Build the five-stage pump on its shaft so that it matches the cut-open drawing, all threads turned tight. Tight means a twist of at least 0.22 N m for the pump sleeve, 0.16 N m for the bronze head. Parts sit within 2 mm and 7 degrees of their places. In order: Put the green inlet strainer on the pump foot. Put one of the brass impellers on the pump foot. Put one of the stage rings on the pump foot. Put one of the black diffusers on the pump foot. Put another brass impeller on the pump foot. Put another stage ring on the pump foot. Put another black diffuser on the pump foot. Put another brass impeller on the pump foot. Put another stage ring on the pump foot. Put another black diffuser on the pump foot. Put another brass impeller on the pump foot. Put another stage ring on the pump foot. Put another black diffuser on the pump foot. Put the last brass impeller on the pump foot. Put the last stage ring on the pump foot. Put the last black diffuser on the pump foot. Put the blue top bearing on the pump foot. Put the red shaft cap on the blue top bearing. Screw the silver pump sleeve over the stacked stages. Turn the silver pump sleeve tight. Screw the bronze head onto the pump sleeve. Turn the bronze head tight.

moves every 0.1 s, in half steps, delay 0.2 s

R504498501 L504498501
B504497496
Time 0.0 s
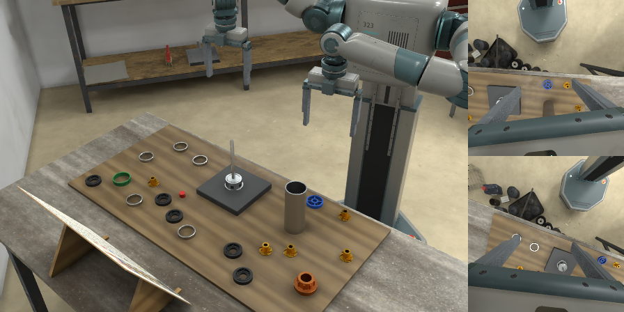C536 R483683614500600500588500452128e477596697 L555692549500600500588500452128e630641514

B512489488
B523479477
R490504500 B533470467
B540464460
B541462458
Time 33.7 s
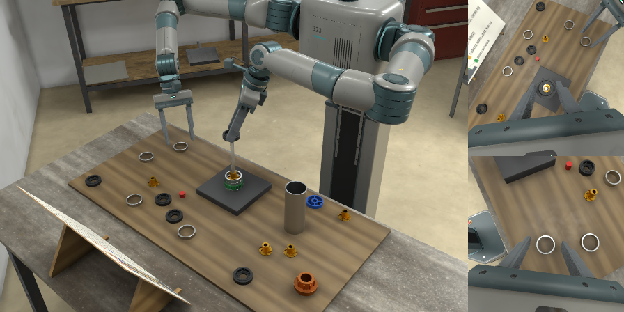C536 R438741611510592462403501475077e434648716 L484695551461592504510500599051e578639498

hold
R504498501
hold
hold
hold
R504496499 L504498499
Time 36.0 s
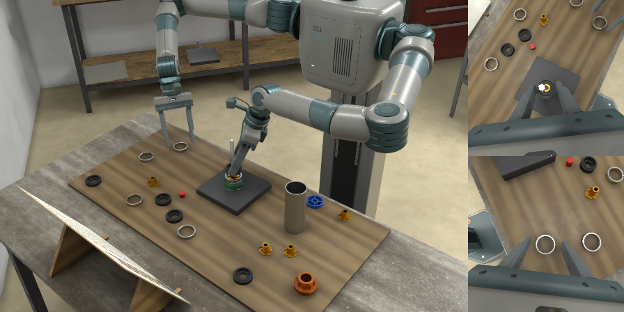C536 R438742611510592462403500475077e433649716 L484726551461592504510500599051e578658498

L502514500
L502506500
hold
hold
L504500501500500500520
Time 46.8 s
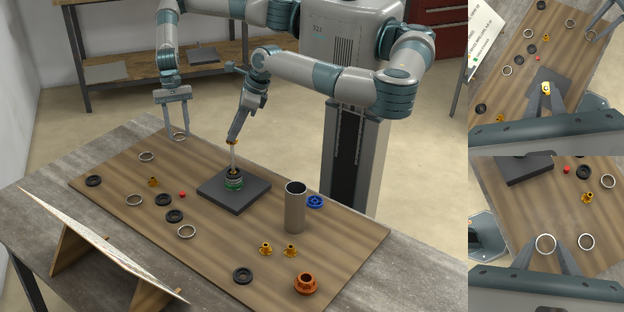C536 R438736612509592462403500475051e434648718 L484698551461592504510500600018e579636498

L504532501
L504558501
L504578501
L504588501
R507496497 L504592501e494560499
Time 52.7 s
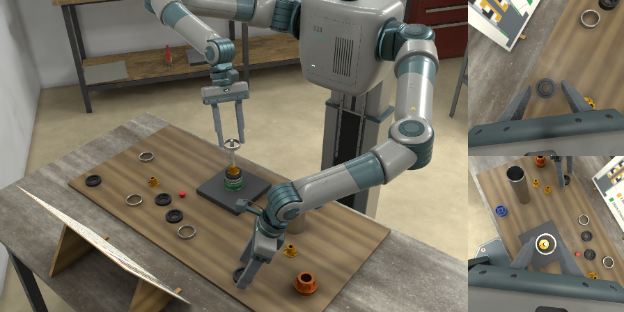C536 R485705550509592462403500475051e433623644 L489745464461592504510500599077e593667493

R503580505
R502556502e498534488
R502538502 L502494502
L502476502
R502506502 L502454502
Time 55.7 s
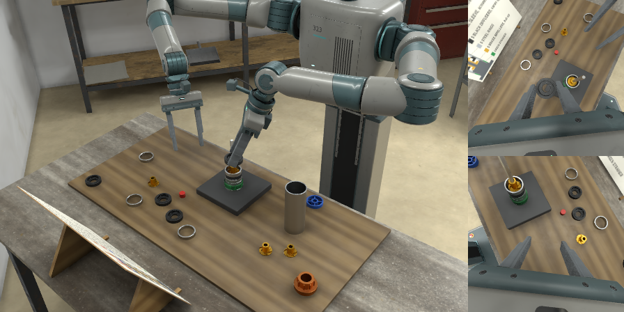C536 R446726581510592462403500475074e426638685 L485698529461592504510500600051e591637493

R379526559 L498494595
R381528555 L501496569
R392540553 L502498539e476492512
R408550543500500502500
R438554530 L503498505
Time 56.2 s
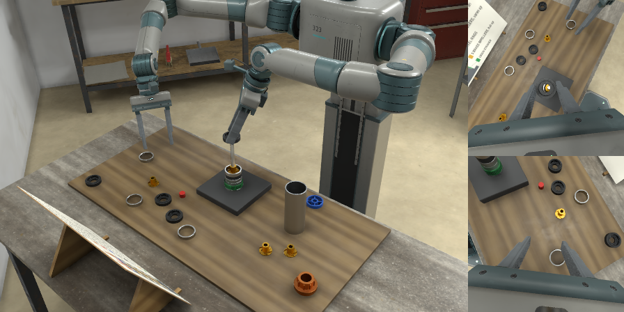C536 R419732593510592462403500476077e428643698 L484695550461592504510500599051e581632498

R467550517
R489534506
hold
hold
hold
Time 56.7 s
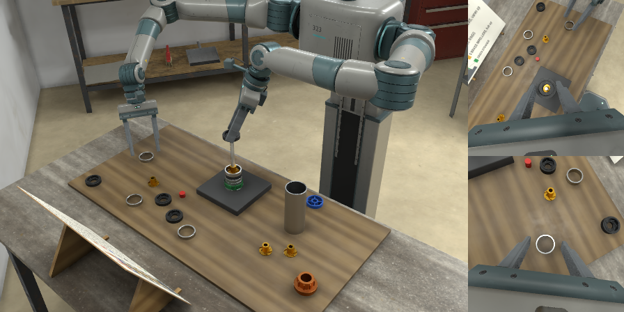C536 R409742598510592462403500476077e428648699 L484695551461592504510500599051e579631499

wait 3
R504496499 L504500499
hold
R504496499
hold
hold
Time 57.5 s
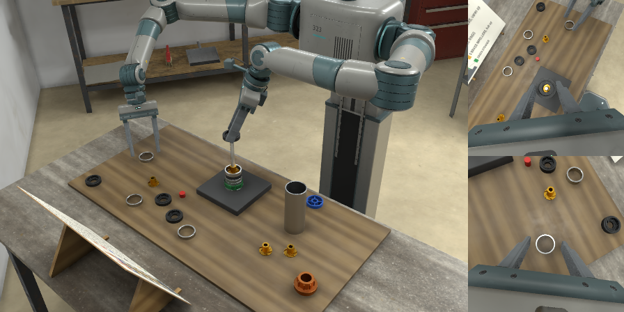C536 R409742598509592462403500476077e428648699 L484696551461592504510500599051e580631499

hold
L504518501
L504542501
L504576501
L504598499
L504604499
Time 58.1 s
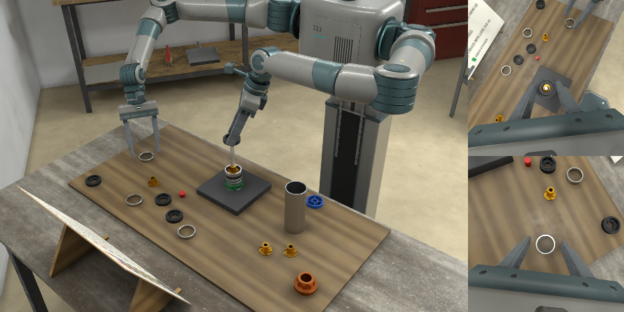C536 R409742598509592462403500476077e428648699 L484700551461592504510500599051e579633498

L504594501e492558499
L504572501
L504550503
L504536501
L502526500
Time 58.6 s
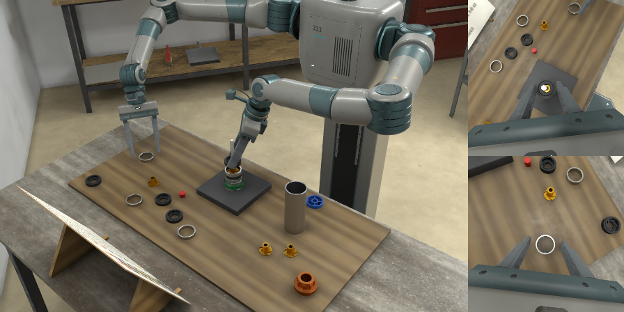C536 R409742598509592462403500476077e428648699 L484720551461592504510499599051e578645498

L502516500
hold
L504500501
L504500501
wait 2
L504500501500500500520
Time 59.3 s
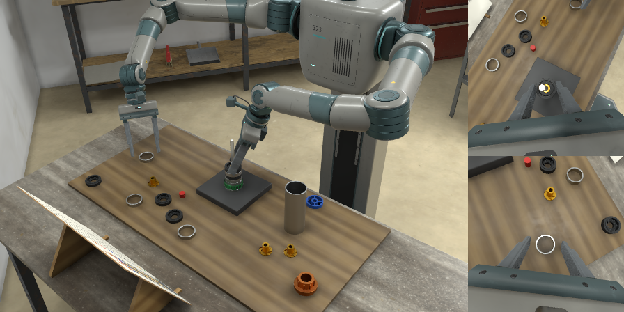C536 R409742598509592462403500476077e428648699 L484724551461592504510500599051e578649498

hold
hold
hold
L510488500
L523474498
L548458492
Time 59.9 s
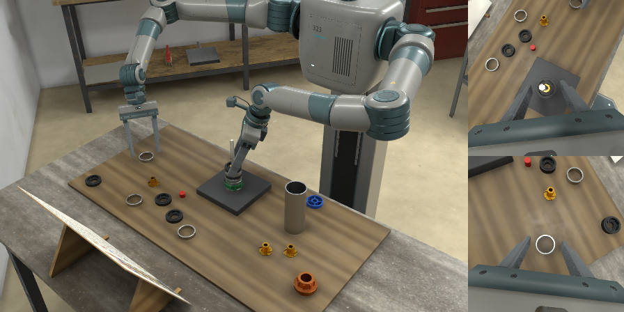C536 R409742598509592462403500476077e428648699 L484725551461592504510500599071e578649498

L576448484
L582442461500504500493e582462473
L561442429500508500500e587462474
L531446398500514500494
L512454380500516498500
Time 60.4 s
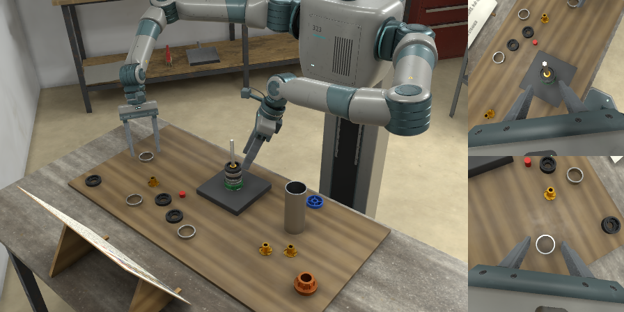C536 R409742598509592462403500476077e428648699 L495715546461592504511500599064e588644494

L507466371500518498495
L514476368500518500500
L526488369500518502497
L540500371500518502500
L553516377500518500500
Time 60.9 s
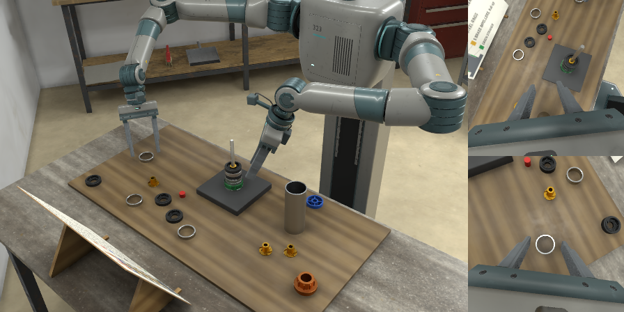C536 R409743598509592462403500476077e428648699 L498707521462592510524500597050e604641490

L564530385498518500500
L572542395498518500500e561530496
Re497500491 L579552404498518500500e565532499
L577564418500516500497
L566576436500512500497
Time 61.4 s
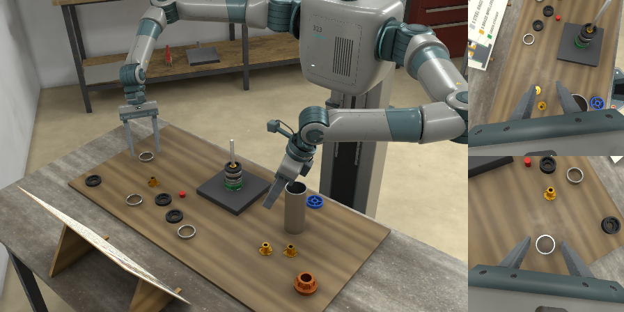C536 R409742598509592462403500476077e428648699 L510713495464592515537500593050e619647488

L550592456500508500500
L529596474
L514588488
L507572497
L504550501
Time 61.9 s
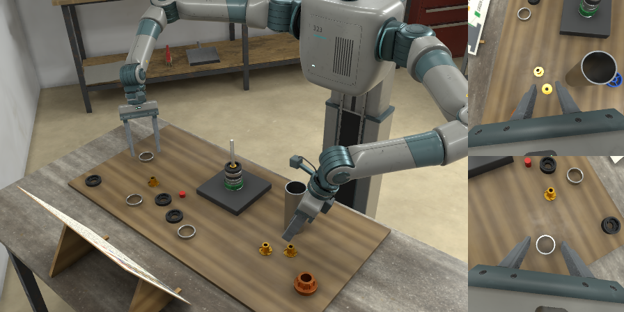C536 R409742598509592462403500476077e428648699 L521731484465592518543499590047e628656488

hold
hold
hold
hold
L502510500
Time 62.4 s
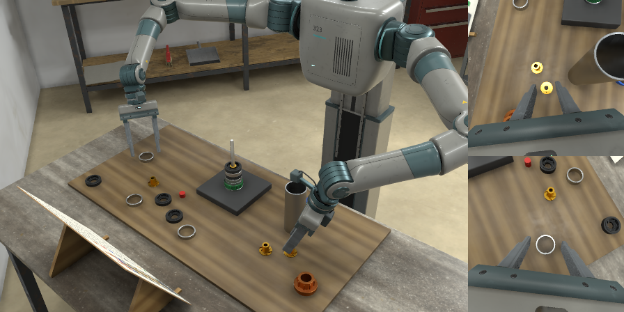C536 R409742598509592462403500476077e428648699 L522739484465592517543500590047e628661488

L502520500
L502528500
L502526500
L502518502
hold
hold
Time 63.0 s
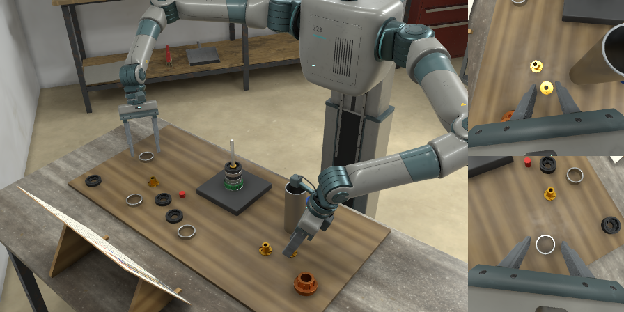C536 R409742598509592462403500476077e428648699 L522743483465592517543500590047e627663489

hold
L502498500500500500462
hold
hold
hold
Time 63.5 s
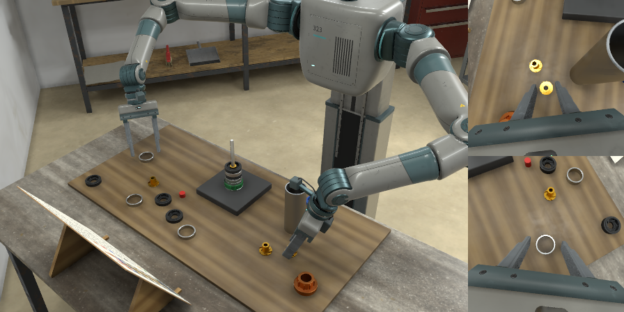C536 R409742598509592462403500476077e428648699 L522744484465592517543500590030e627664489

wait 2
L502488502e496490499
L501468504
L489444514
L472424532500498500500
L453412551500496500500
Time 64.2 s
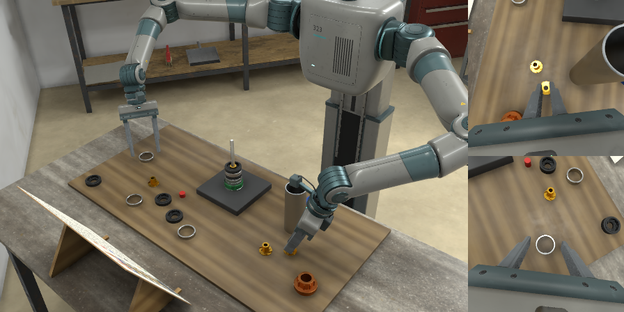C536 R409742598509592462403500476077e428648699 L521742484465592517543500590018e627662489

L438410567500494500500
L431412574500492500500
L428414577500492502500e431454501
L428416577500492500500e428452504
L428416579500492500500e419450509
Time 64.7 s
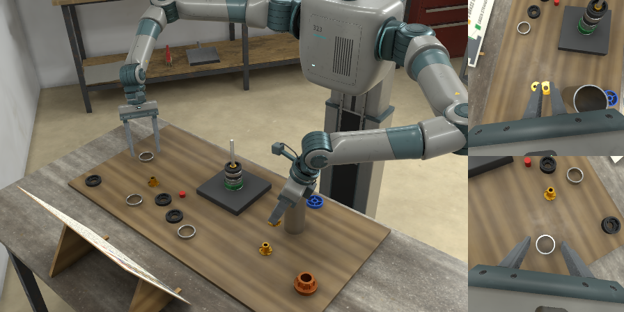C536 R409742598509592462403500476077e428648699 L510724496464592516539500592018e620654488

L428416581500492500500e417450512
L429418583500492502500
L434418588500492502500
L443426596500492502500
L454438608502490500500
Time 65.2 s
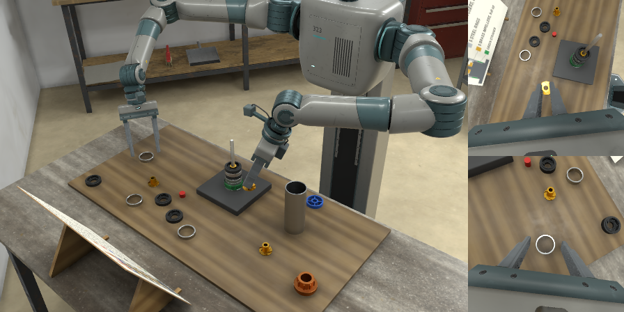C536 R409742598509592462403500476077e428648699 L494706513463592513534500594018e604643490

L462448617502490500500
L476462622502492500500
L486474621500492502500e438460528
L496484609500494502500e447468526
L504490586500494500500
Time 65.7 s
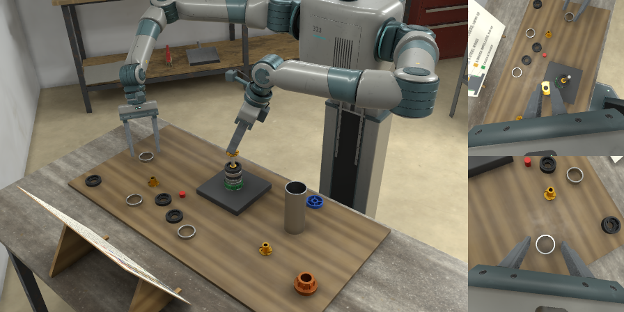C536 R409742598509592462403500476077e428648699 L484695536463592511527500596018e589634495

L507496556
L506498527
L504500511
hold
hold
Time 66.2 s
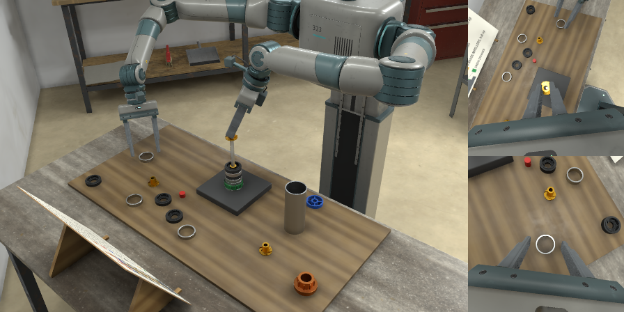C536 R409742598509592462403500476077e428648699 L484694551462592509524500597018e581628499

hold
R504504501 L504504501
R504512501 L504510501
R502518500 L504518501500498500500
R502520500 L504518499
L504514501
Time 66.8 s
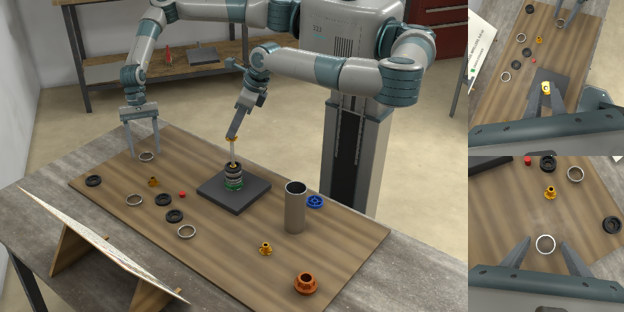C536 R409744598509592462403500476077e428648699 L484695551462592509524500597018e581629499

hold
hold
hold
R504498501500500500464
hold
hold
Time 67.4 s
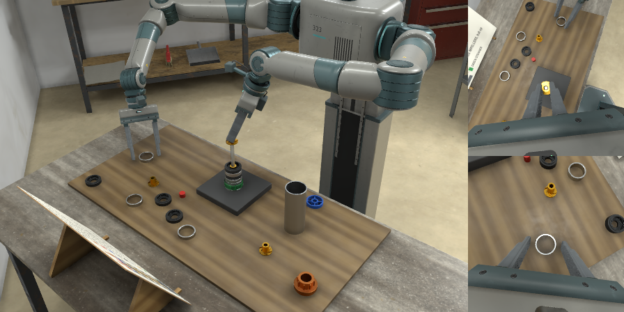C536 R409746598509592462403500476077e427649698 L484698551462592509523500597018e581630498

hold
R502494500
R502476500
R502454500
R504440501
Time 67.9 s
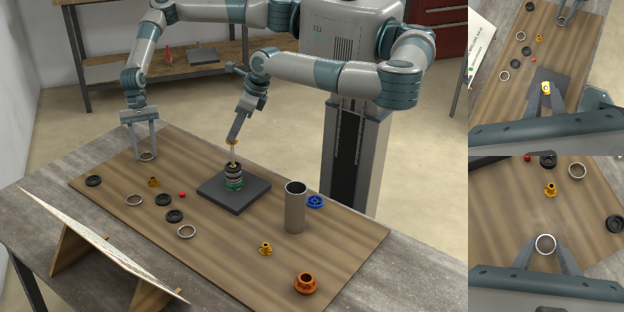C536 R409746598509592462403500476051e427649698 L484698551462592509523500597018e581631498

R504440501
R504458501
hold
hold
hold
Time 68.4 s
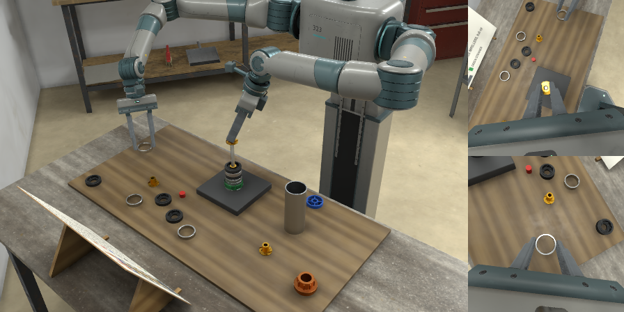C536 R409736598509592462403500476051e428646700 L484698551462592509523500597018e581630498

L504514501
L504536501
L504564501
R506494499 L504584501
R518486491 L504586501
R534474481e496484485 L504578501e492548499
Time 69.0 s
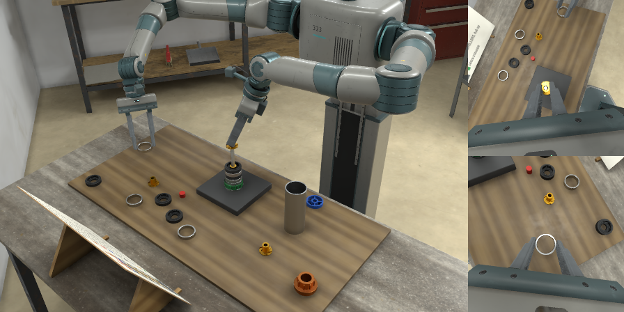C536 R409736598509592462403500476051e428646701 L484703551462592509523500597018e580634498

R557456465 L504558501500500502500
R577440454 L504538501
R590430446 L504520501
R597426441 L504508501500500500520
R597424439e494458448
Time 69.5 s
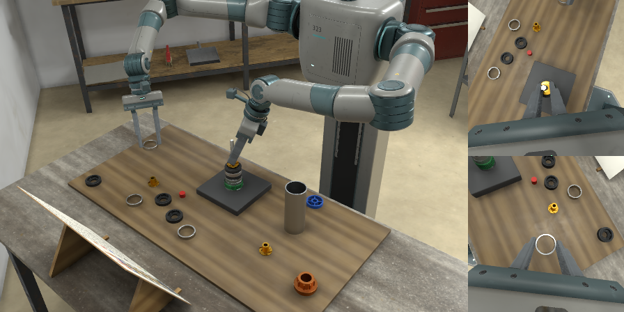C536 R417730593509592462403499476051e428643699 L484719551462592509523500597018e579643497

R599424440e495454442
R599426440e497454435
R601426440e499452433 L506494499
R602426438e502448427 L517480497
R602430438e505448422 L534466491500500500503
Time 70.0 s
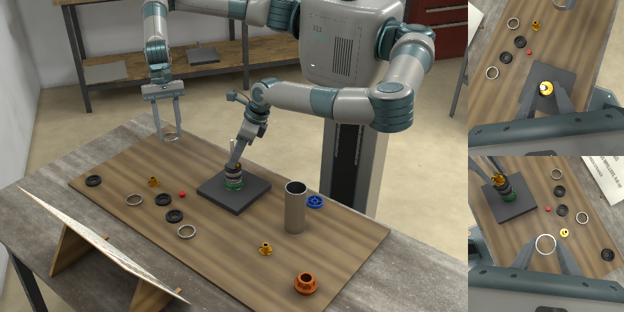C536 R437714580509592462403499476051e427634689 L484720551462592509523500597038e579644497

R606436437e509448412 L561454478
R608444435e512452407 L576456460500498500512
R613454432e515456399 L539480436
R613464430e522456390 L486508414500496500510
R609476431e526460391 L434532408500494500500
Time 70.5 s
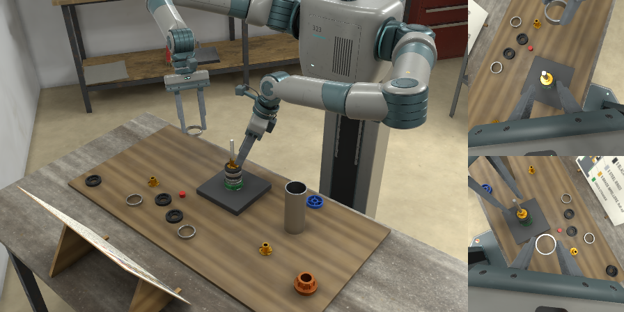C536 R458701567509592462403500476051e428622672 L492714547462592509523500597053e588640494

R600486438 L410542410500492500508
R583492451 L395546424500492500500
R564494466 L387546436500492500504
R539496482 L380544452498492502500
L376544465498490502500
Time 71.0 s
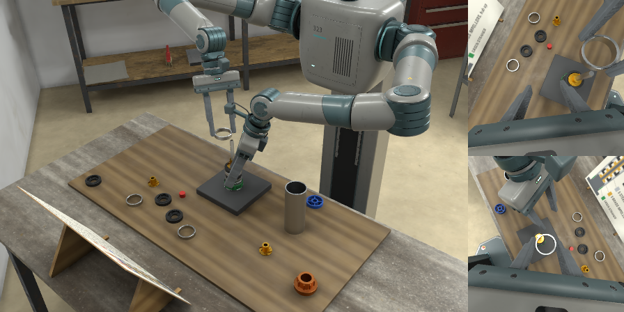C536 R480696552509592463403500476051e434614650 L481719529462592508519499598071e586645495

L371544480498492502500
R502498500 L369546492498492502500
L378552502497492504500
L397560509497494504503
L432560509
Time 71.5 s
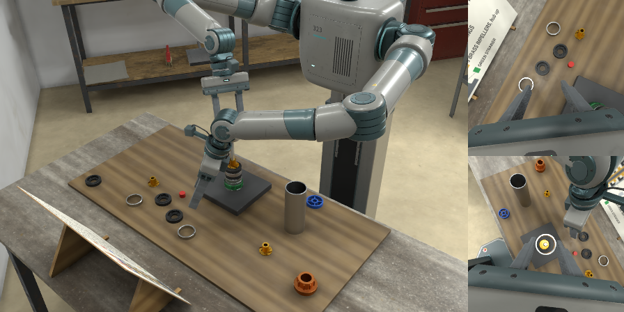C536 R485696550509592462403500476051e435613646 L454729521462592506513499599075e563654506

L463554506498496502500
L486534502
L498516502
hold
hold
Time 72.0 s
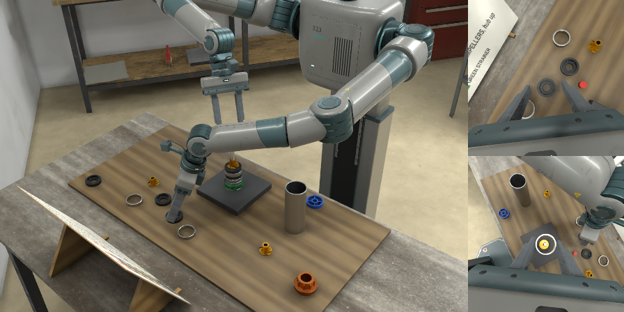C536 R485696550509592462403500476051e435613646 L439741522462592504510500599078e550663517

hold
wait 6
R504498503 L504498501
hold
hold
hold
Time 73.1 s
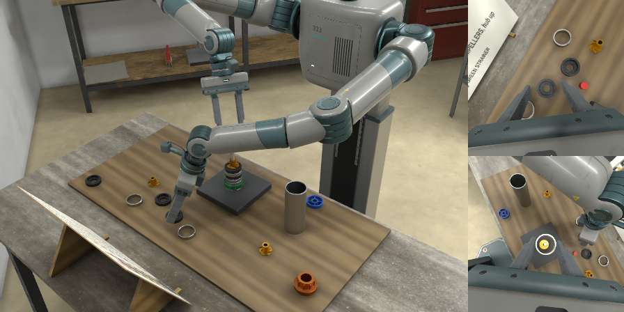C536 R485696550509592462403500476051e435613646 L439742522461592504510500600078e550664518

R504520499 L504508501
R504544499 L504516501
R504578499e492542476 L504524501
R502598500e490554474 L502522500
R502602500e490560472 L504514501
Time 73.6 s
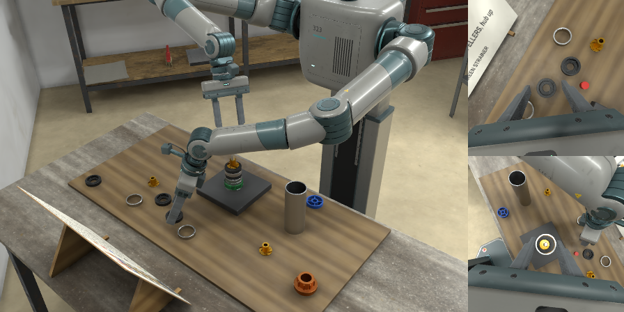C536 R485700550509592462403500476051e435615645 L439744522461592504510500600078e549664518

R504592503e492560474 L504506501500500500463
R504568501e493546483
R504546503e496534487
Re497518495
R504508501 L504492501
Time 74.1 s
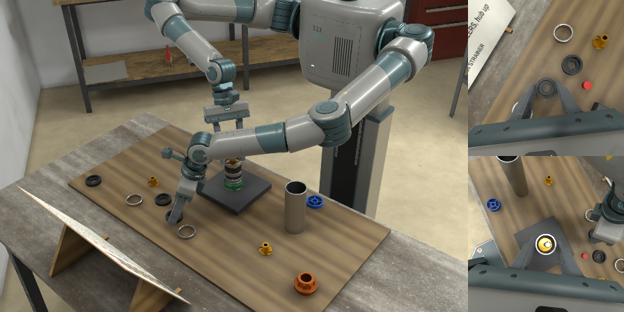C536 R485720550509592462403500476051e433626640 L439747522461592504510500600051e549666518

L504474501
L502454500
L502442500
L504442503
L504458501
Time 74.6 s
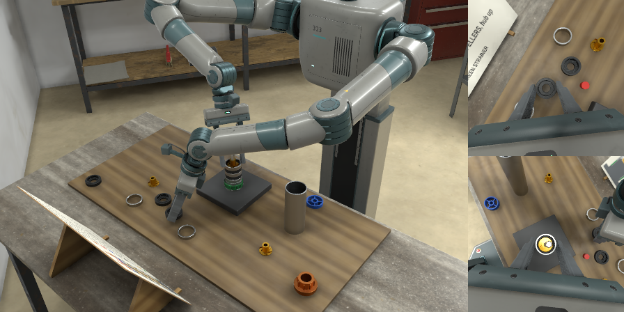C536 R485721550509592462403500476051e433628640 L439742522461592504510500600051e549665518

hold
L504492501
hold
hold
R504500501500500500520
hold
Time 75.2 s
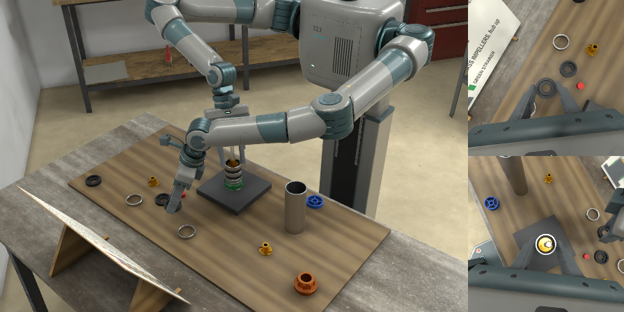C536 R485721550509592462403500476051e433628640 L439736522461592504510500600051e550660517

hold
hold
R501490508
R499476520
R491462541 L509488506e502492498
R481454568 L522474514e514478486
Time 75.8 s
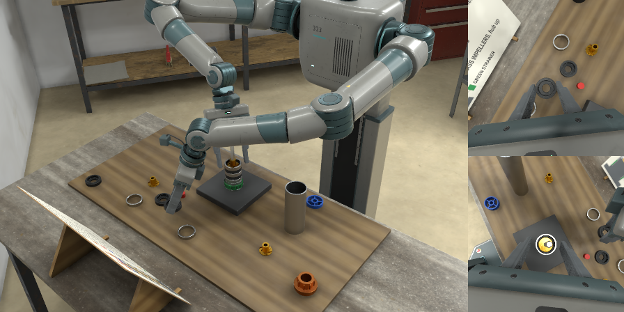C536 R485721550509592462403500476071e433628640 L439736522461592504510500600051e550660517

R457464576500500500496e480484598 L540450525
R426486565e480502598 L559426536
R402510540502498500494e480522584 L574408545
R388528518e483532562 L581400548
R382538503500498500496e488534545 L583398548
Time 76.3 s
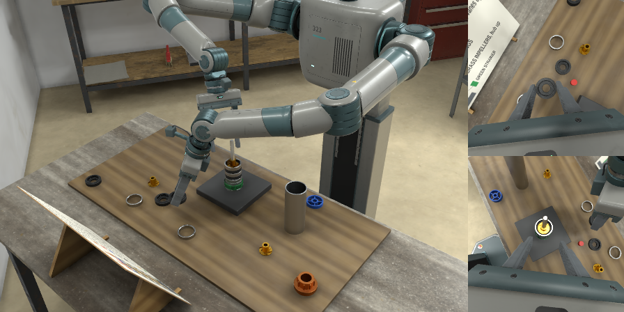C536 R477714562509592461403500476067e429624656 L444729526461592503510501600051e555653512

R381540496500498500500e491536531 L585396551
R379540498500498502496 L588398555
R379538498500498502500 L592402558
R379540498500498502496 L597418561
R379540496 L603440564
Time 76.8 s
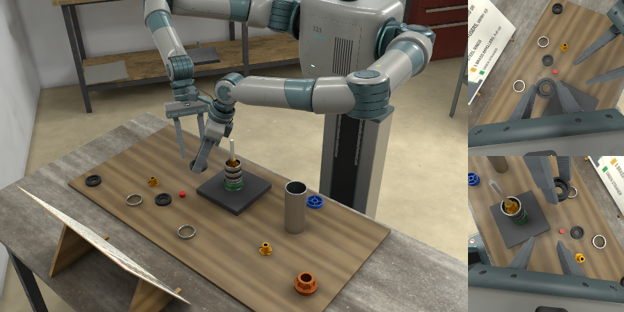C536 R452722563511592462403500474055e427631667 L461708536461592503510501600051e567637504

R385544495500498502497 L596462559
R395550495 L579480548
R419552497 L555492534
R449550500
R476538500
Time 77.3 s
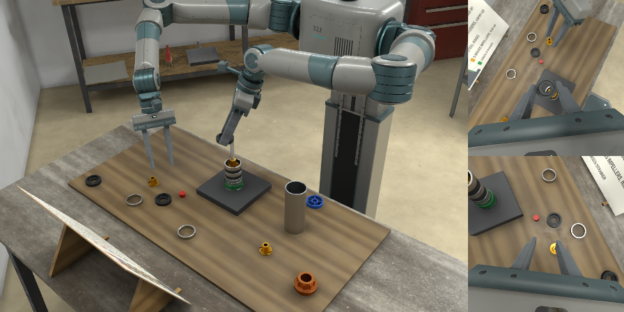C536 R426732563511592462404501472048e425641668 L481696549461592503510501600051e578627500

hold
hold
hold
R504498501 L504498501
hold
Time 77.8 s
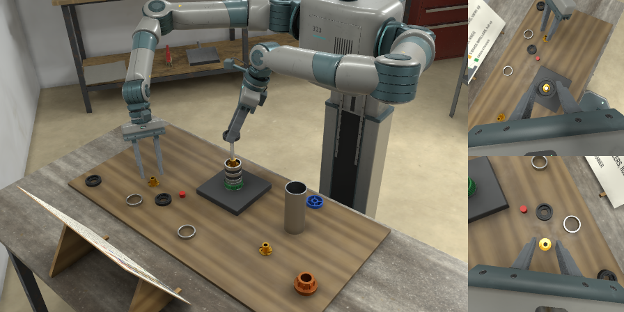C536 R419739562511592462404500472048e425646667 L484696551462592504510500600051e580627500

R504500501 L504502501
R504508501e500502486 L504516501
R504518501 L504534501
R502524500 L504560501
R504526503 L504580501
